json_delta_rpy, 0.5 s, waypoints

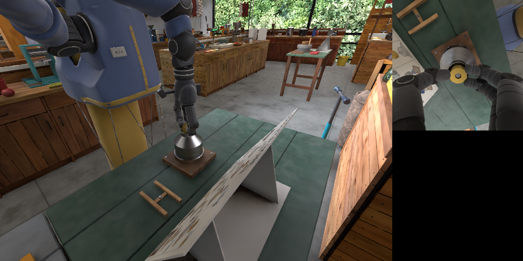R 628 -148 140, -1 0 -100, -83 56 1, 26, tips 0 -25 159, 15 23 159, -15 23 159. Base. Camera 977 -546 452, -53 67 -52, 80 60 -3

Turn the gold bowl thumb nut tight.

{"arm": {"position": {"x": -0.3, "y": 2.4, "z": 0.5}, "rotation": {"roll": -0.5, "pitch": -0.2, "yaw": -53.2}, "grip": 0.08, "thumb": {"thumb_x": 0.0, "thumb_y": 6.1, "thumb_z": -3.0}, "index": {"index_x": 0.0, "index_y": -3.6, "index_z": -1.6}, "middle": {"middle_x": 0.0, "middle_y": -3.7, "middle_z": -1.4}}, "base": {"forward": -0.1, "left": 0.2, "turn_left": 0.0}}
